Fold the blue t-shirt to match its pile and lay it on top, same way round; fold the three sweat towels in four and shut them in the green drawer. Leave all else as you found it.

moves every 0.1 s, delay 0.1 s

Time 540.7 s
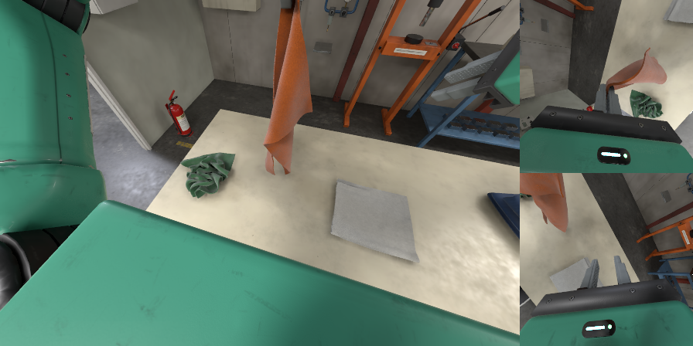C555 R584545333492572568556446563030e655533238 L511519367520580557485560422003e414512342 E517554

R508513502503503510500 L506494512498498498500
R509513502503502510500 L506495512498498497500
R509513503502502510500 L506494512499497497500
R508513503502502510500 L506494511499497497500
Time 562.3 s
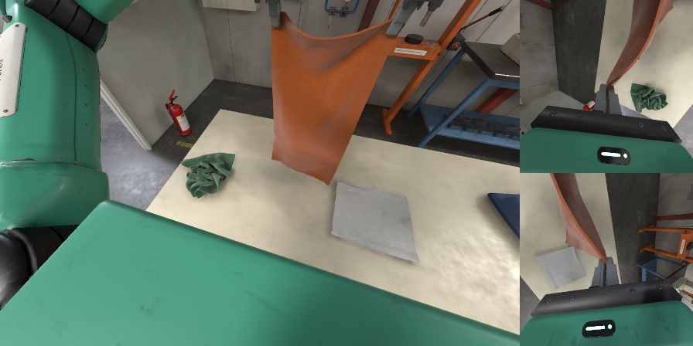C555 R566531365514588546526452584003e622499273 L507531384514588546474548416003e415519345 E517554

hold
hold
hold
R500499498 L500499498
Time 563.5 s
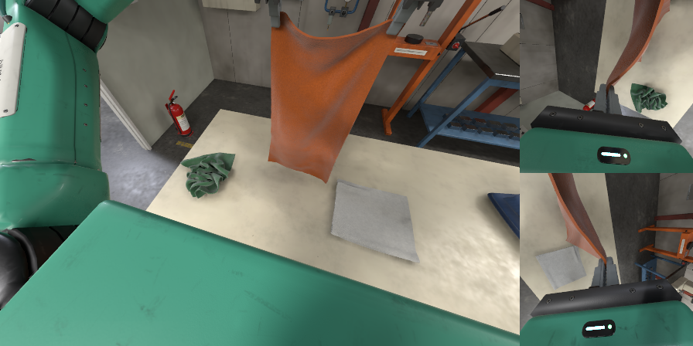C555 R566531365514588546526452584003e622499273 L507531384514588546474548416003e414519345 E517554

hold
hold
hold
hold
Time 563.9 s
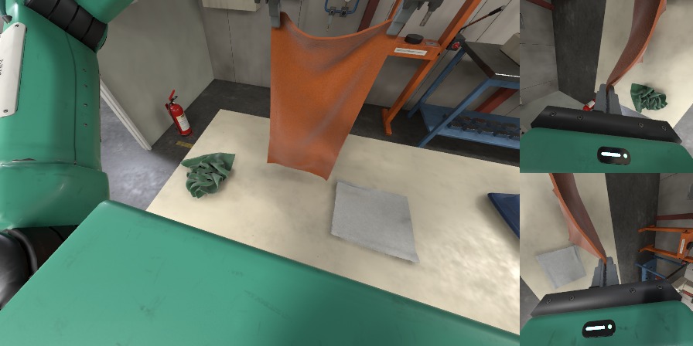C555 R566531365514588546526452584003e622499273 L507531384514588546474548416003e414519345 E517554

hold
hold
hold
hold
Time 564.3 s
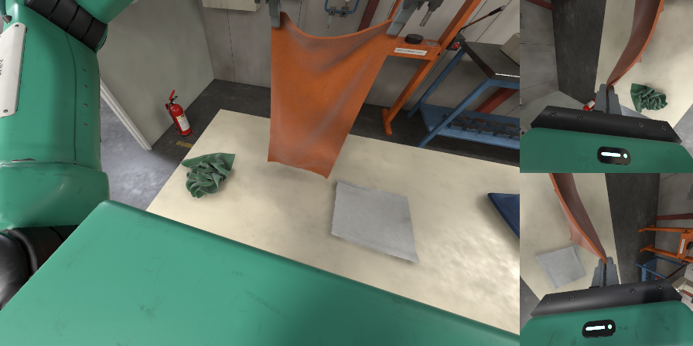C555 R566531365514588546526452584003e622499273 L507531384514588546474548416003e414519345 E517554

hold
hold
hold
hold
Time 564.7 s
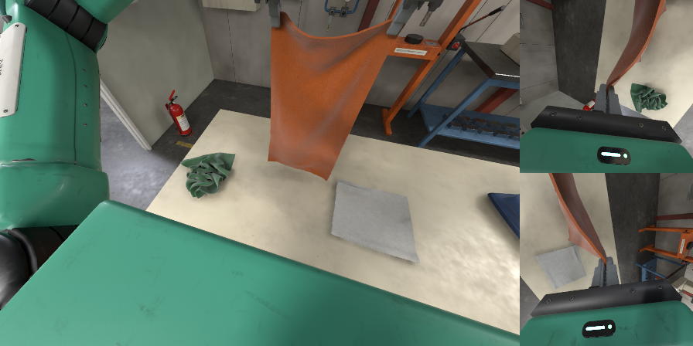C555 R566531365514588546526452584003e622499273 L507531384514588546474548416003e414519345 E517554

hold
hold
hold
hold
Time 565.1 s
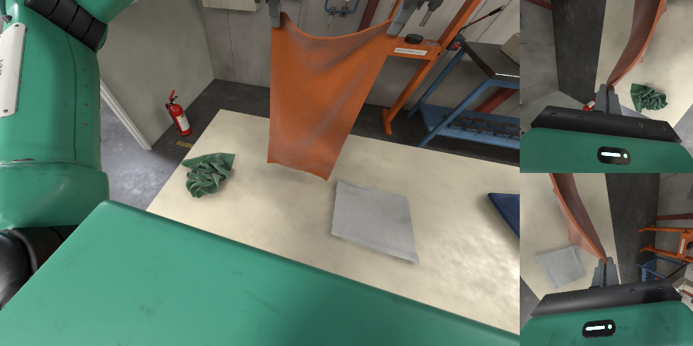C555 R566531365514588546526452584003e622499273 L507531384514588546474548416003e414519345 E517554

hold
hold
hold
R500501498 L499500497
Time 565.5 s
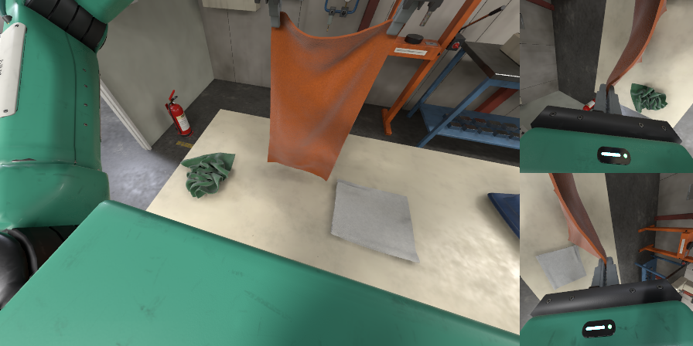C555 R566531365514588546526452584003e622499273 L507531384514588546474548416003e414519345 E517554

R501511492498500501500 L495510493498499500500
R502521486496500501500e508507498 L491521489496499501500
R499524481495499501500e508507497 L490524485494500501500
R496522478494499502500e507507498 L491522480494500502500
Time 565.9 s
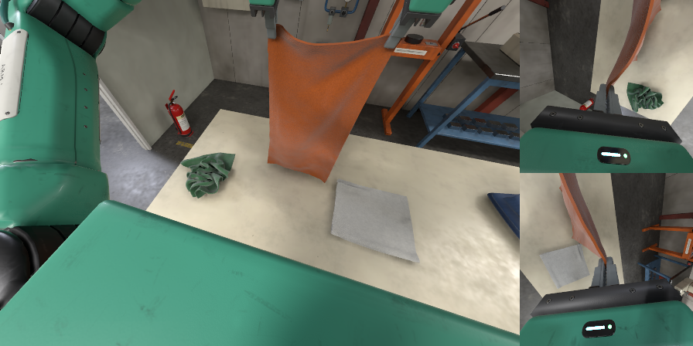C555 R567537361513590542526456586003e624501272 L504538381513590542474544414003e412522345 E517554

R494521477494500502500 L491521477494500502500
R493521476494500502500 L493520475493500502500
R492521476494500502500 L493520475493500502500e494507500
R493520476494500502500 L493520476494500502500e494507500
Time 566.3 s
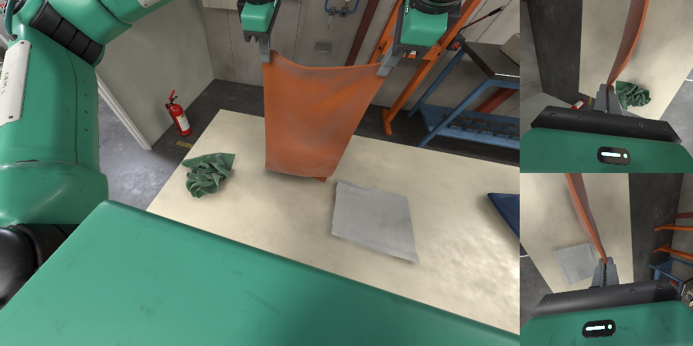C555 R564547352510593534527464589003e627503271 L501547371510594534473535410003e408526346 E517554

R493520476493500502500 L492519476494500502500e494507500
R493521477493500502500 L492520476493500502500
R493521477493500502500 L493521477493500502500
R493521477493500502500 L493521477493500502500
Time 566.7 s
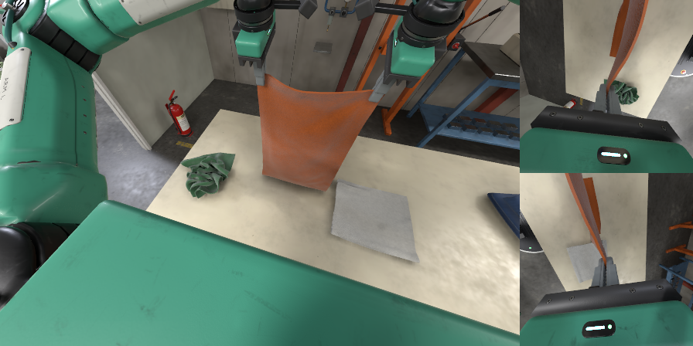C555 R561557342508596525528474592003e630506270 L498557361508597525472526408003e404529345 E517554

R493520477494500502500e503506501 L493520477493500502500
R493521477494500502500e502505501 L493521476493500502500
R492520477493500502500 L493521476494500502500
R492521477493500503500 L493520476493500502500
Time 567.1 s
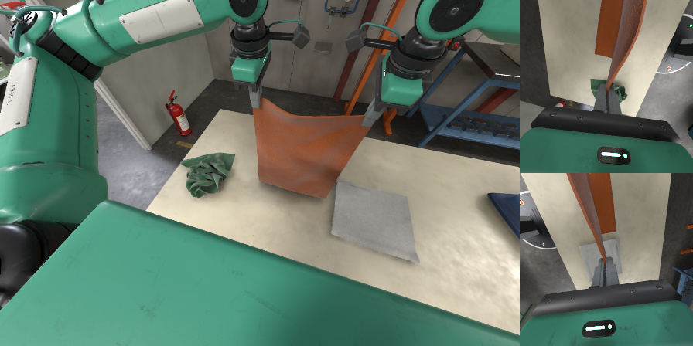C555 R558566332505599516529483594003e632509270 L495566351505599515472516405003e402533345 E517554

R493521477494500502500 L493520477493500502500
R494521477493500502500 L494520477493500502500
R493521477493500502500 L493521477494500502500
R493521478494500502500e502508503 L493521477494500502500e497509500
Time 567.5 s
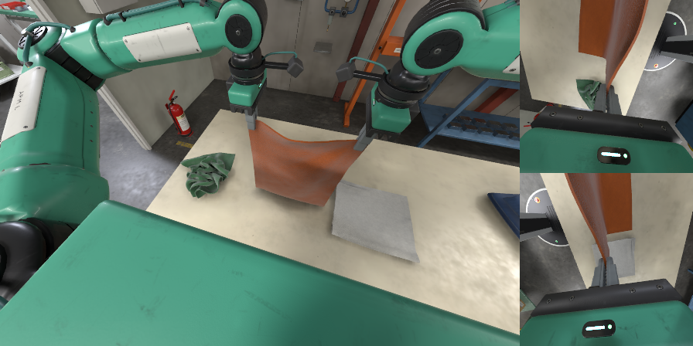C555 R555576322502600506530494595003e633513271 L492576342502600505471506404003e400538346 E517554

R493521478494500502500e502508503 L493521478493500502500e497509500
R493521478494500502500e503510504 L493520478493500502500
R493522478493500502500e502511506 L494521477494500502500
R493521478493500502500e502512506 L493522477494500502500
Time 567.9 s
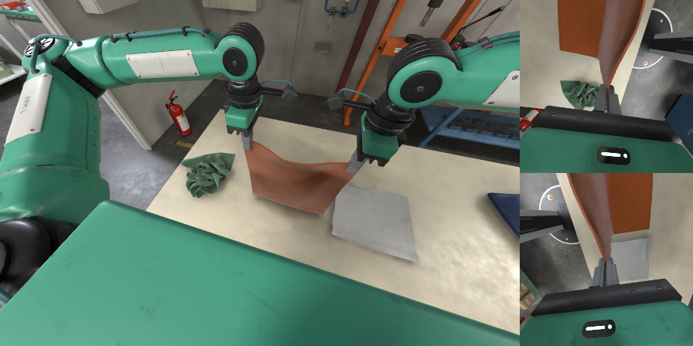C555 R552586313499600497530504595003e634517272 L489586332499600496471496404003e398542346 E517554

R493521478494500502500e503512505 L493521478494500502500
R493521478494500502500e502512505 L493520478494500502500
R493521478494500502500e502513506 L493520477493500502500
R494521478493500502500e502513506 L493521477493501502500
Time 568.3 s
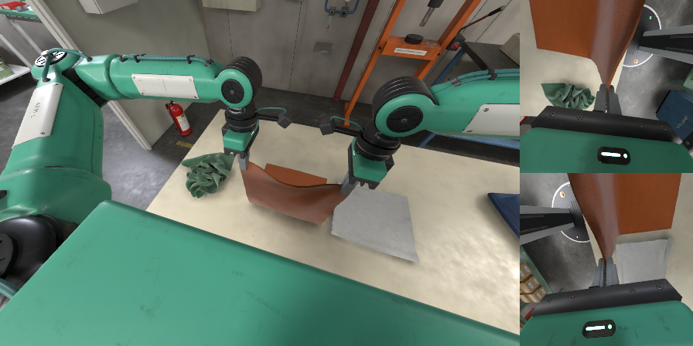C555 R549596304496599487529514595003e635521275 L486596323496599487472486405003e397547346 E517554

R493521478493500503500 L494521478493500502500
R493522477493500502500 L494521477493500502500
R493521478493500502500 L493520477493500502500
R494519479494500502500 L493519479493500502500
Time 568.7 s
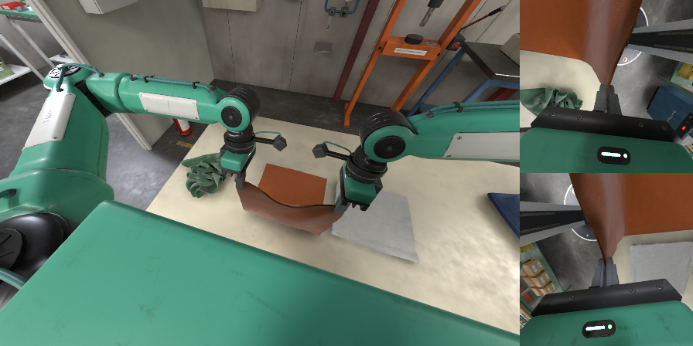C555 R546606294493597477529524593003e635527278 L483605313493597476472475407003e396554346 E517554

R496511486496500502500 L496511487
hold
R500499499 L500499498
hold
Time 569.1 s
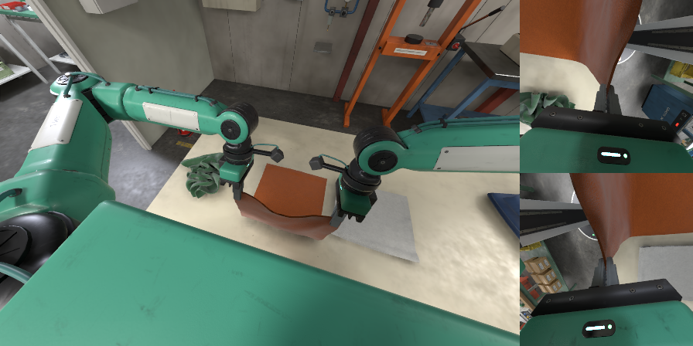C555 R545610290491596472528529591003e636532279 L482610309492596472472470409003e396558345 E517554

hold
hold
L500499500
L501499500
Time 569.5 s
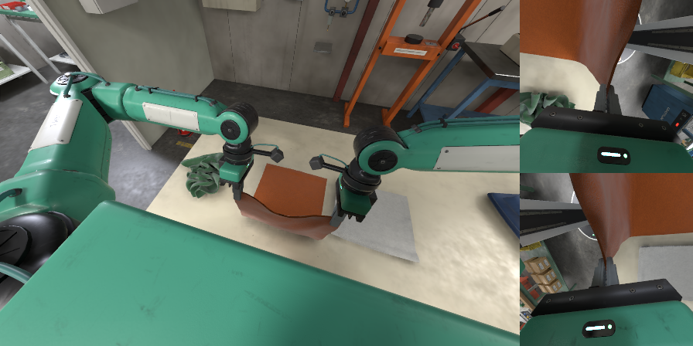C555 R545610290491596472528529591003e636532279 L482610309492596472472470409003e396558345 E517554

hold
hold
hold
hold
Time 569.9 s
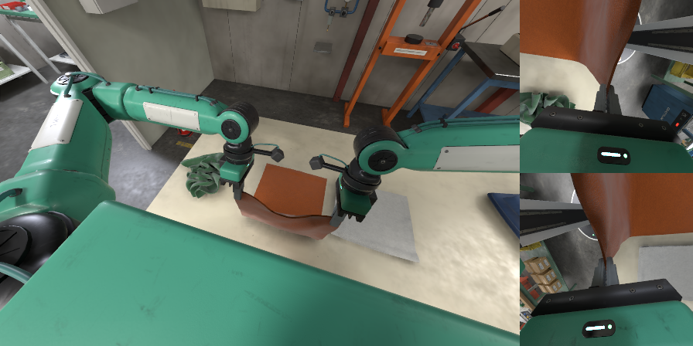C555 R545610290491596472528529591003e636532279 L482610309492596472472470409003e396558345 E517554

hold
hold
hold
hold
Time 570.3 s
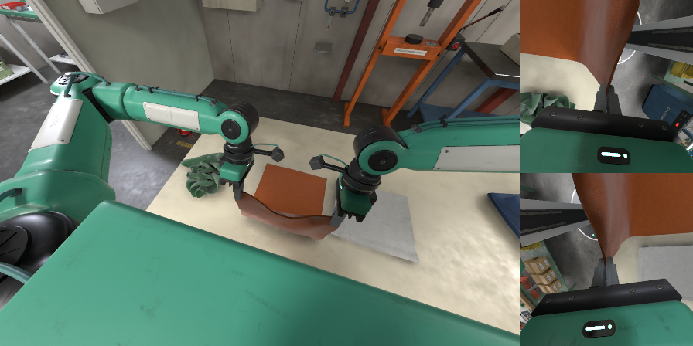C555 R545610290491596472528529591003e636532279 L482610309492596472472470409003e396558345 E517554

hold
hold
hold
hold
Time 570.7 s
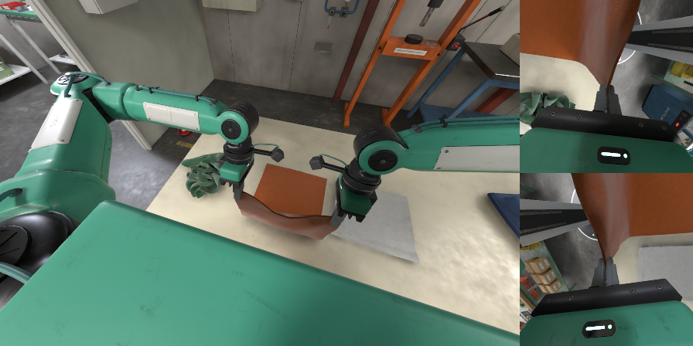C555 R545610290491596472528529591003e636532279 L482610309492596472472470409003e396558345 E517554

hold
hold
hold
hold
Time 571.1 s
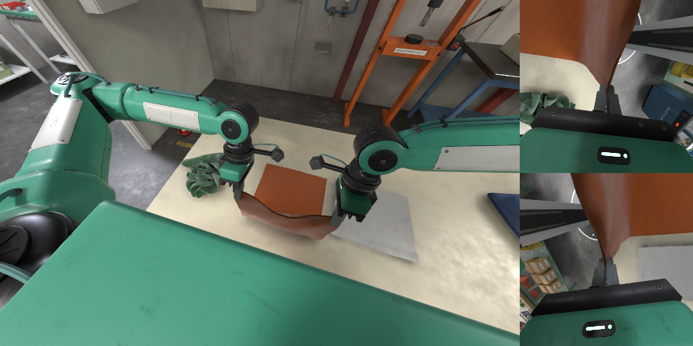C555 R545610290491596472528529591003e636532279 L482610309492596472472470409003e396558345 E517554

hold
hold
R504502509499500500500 L503502509499500501500
R508503519498500500500 L506504519498500501500
R510504523498500501500e500504501 L507505524
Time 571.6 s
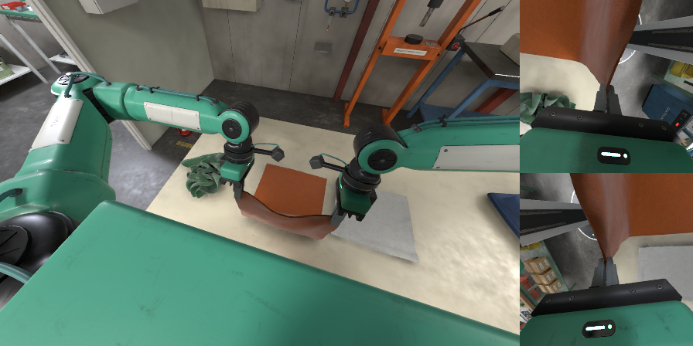C555 R546610293491595471528530591003e636533280 L483610312491595471472469409003e397559346 E517554

R510504522498500501500 L507504524498500500500
R510504521 L506504522498500501500
R509504521498500500500 L506505521498500501500
R509506521497500501500 L507506521498500501500e509500504
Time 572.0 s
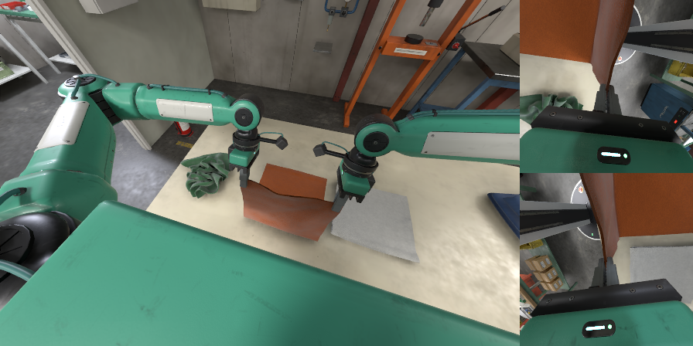C555 R551613303490594468528533590003e636536280 L486613323490594467473466410003e399561346 E517554

R508508520497500501500e496508507 L508508522497500501500
R508509519497500501500 L508509521497500501500
R508509520497500501500 L507509520497500501500
R508510519497500501500 L507510520497500501500
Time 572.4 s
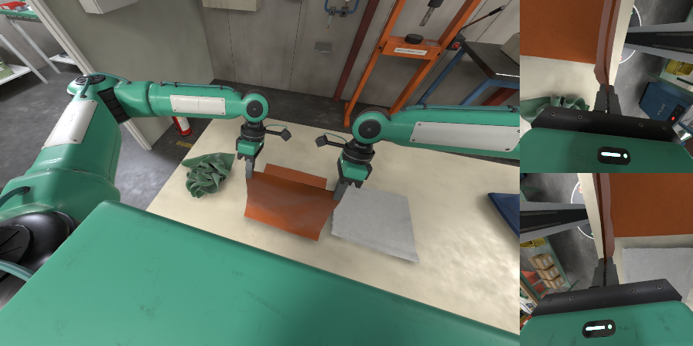C555 R554616311489593464527538588003e635538282 L489616332489592463473462412003e402561348 E517554

R508508520497500501500 L507509520497500501500
R508510519497500501500 L507510520497500501500
R507511519497500501500e491507511 L507512519498500501500
R507513518e491508511 L507513519498500501500
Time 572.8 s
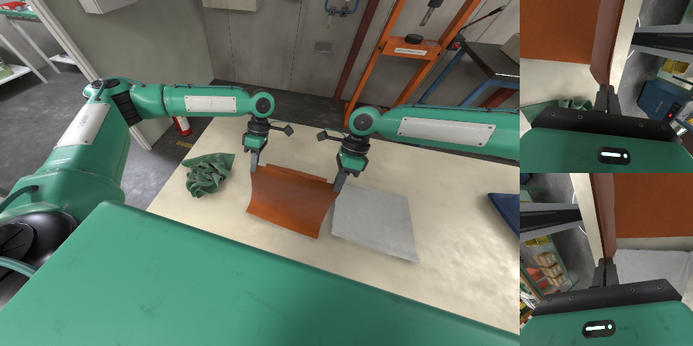C555 R557620321487590459526543586003e633543285 L492620341487590458474457414003e407564349 E517554

R507513518498500500500e492511510 L506514518498500501500
R507514517498500500500e491513511 L506514518498500500500
R507514517498500500500e491511510 L507514518498500500500
R507513518498500501500 L507514518499500501500
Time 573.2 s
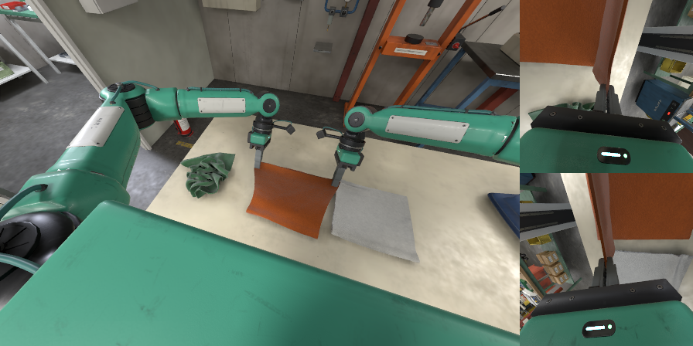C555 R560627329486588455526547584003e629547289 L495627350487588455474453416003e413567351 E517554

R508514517 L506515518499500501500
R507514517499500500500 L506514518498500501500
R506516516498500500500 L506516516
R506517515498500500500 L505517515499500500500
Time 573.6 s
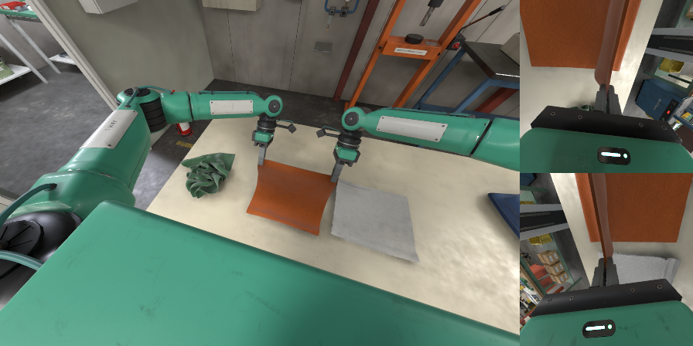C555 R563633337485587453526549583003e625552293 L498633358486587452475450417003e420571352 E517554

R505517514498500501500 L504517515498500501500
R505517514e485513512 L505518515498500501500
R506518514499500500500 L505518515499500501500
R506517515498500500500 L505518515499500501500
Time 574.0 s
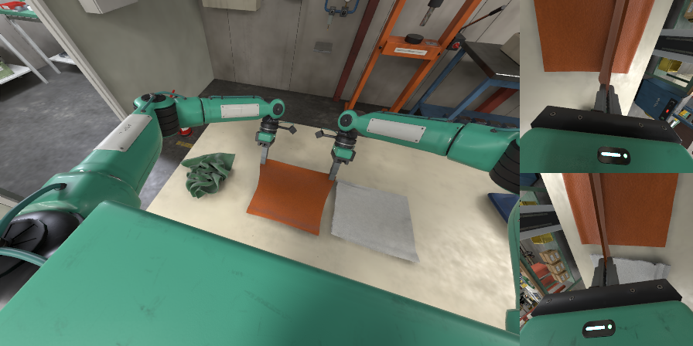C555 R566641344484585450525552582003e620558297 L501641366485585449475447419003e427575352 E517554

R506517514498500500500 L505518515498500500500
R505518513499500500500 L504519514
R505520512499500500500 L504520513499501501500
R505520512499499500500 L504520512
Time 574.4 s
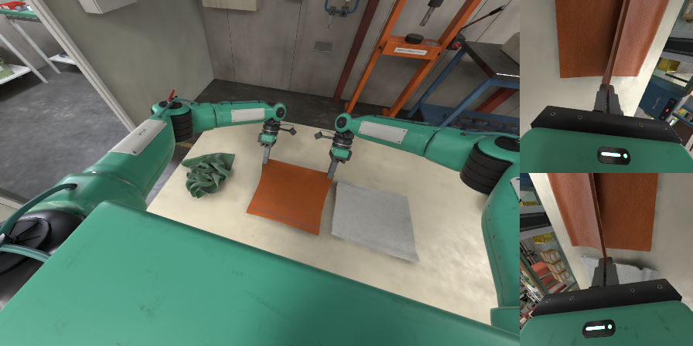C555 R568650351483584448525555580003e613565301 L503650373485583447476445420003e436580351 E517554

R505520512 L504520512e528509496
R505521512499500500500 L504520512500500500500e530509495
R505519511 L503519511e531511495
R503512506 L501512506500500501500
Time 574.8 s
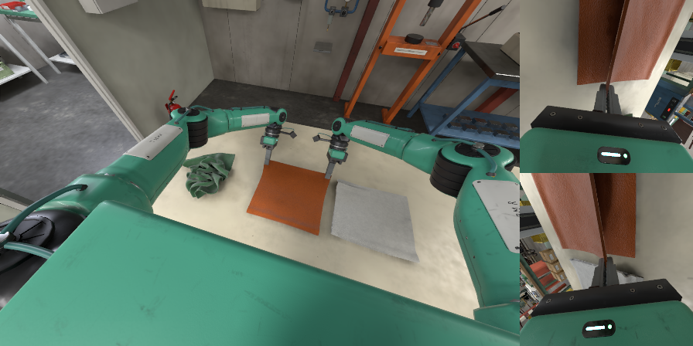C555 R570660358483582446524557579003e602576306 L506660379484583446476443421003e450586349 E517554

L500503501
hold
hold
hold
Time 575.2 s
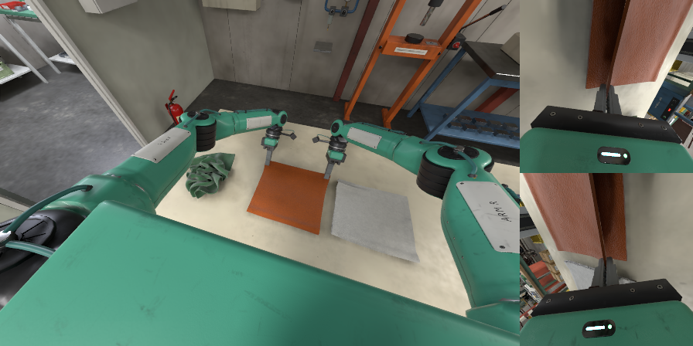C555 R571662359483583446524556579003e601576306 L506662381483582446476443421003e451586349 E517554

hold
hold
hold
R502503500 L499503500
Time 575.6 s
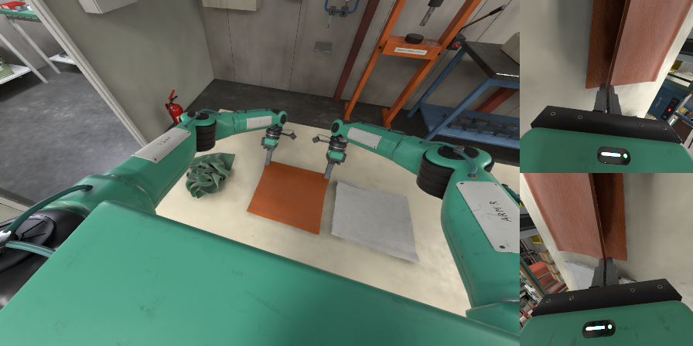C555 R571662359483583446524556579003e601576306 L506662381483582446476443421003e451586349 E517554

R503508503 L499507502
R503512504 L500509503
R503511503 L499508503
R502506501 L499505500
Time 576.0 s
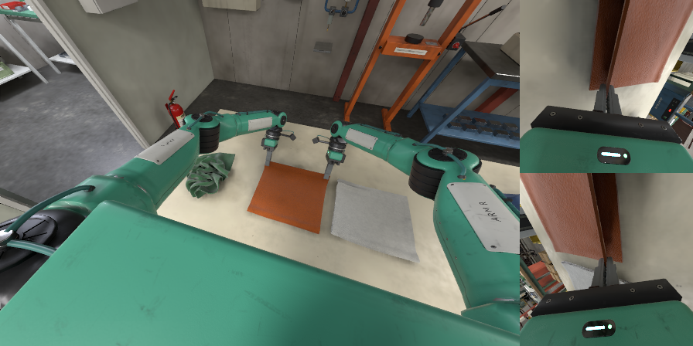C555 R572666361483583446524556579003e598579307 L506665382484582446476443421003e455588348 E517554

hold
L498499498
hold
R501499498500500500517 L498499499500500500517
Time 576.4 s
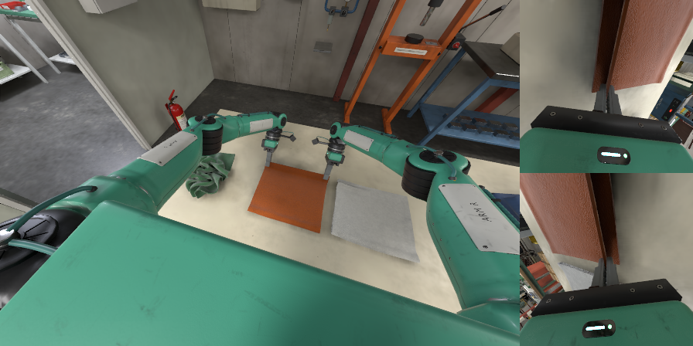C555 R572667361483583446524556579003e596581307 L506667382483583446476444421003e456588347 E517554

R501498499 L499498500
R501497500 L500497500
R500496501501500499500 L501496500501500500500
R500496501502500499500 L501497501502500499500
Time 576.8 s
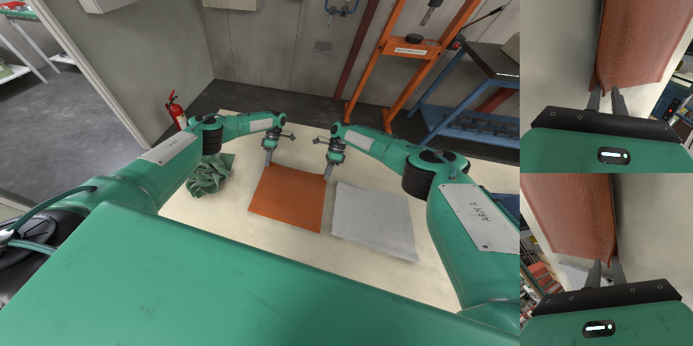C555 R573667362483583446524556579020e596581307 L506666383484582446476443421020e456588347 E517554

R500497500 L500497501502500499500
R500497500502500500500 L500496500
R500497500 L500497500501500500500
hold
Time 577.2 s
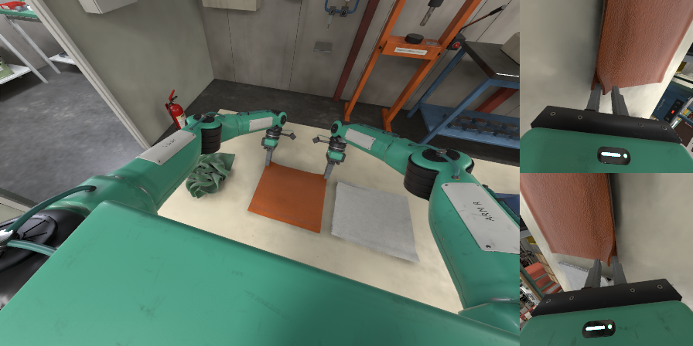C555 R573666363484584449525554580020e597580307 L507665384484584448476445420020e455587348 E517554

hold
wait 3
L499498498
hold
L499498498
